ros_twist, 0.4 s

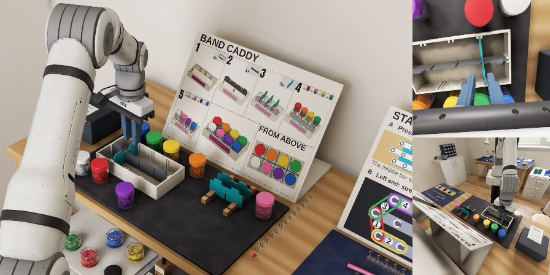R 689 62 85, 0 0 -100, 45 89 0, 19. Camera -441 -355 954, 80 16 -58, 23 -97 5

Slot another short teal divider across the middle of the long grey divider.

twist: {linear: {x: -0.045, y: -0.164, z: 0.024}, angular: {x: 0.00, y: 0.00, z: -0.97}}
gripper: {position: 0.019}
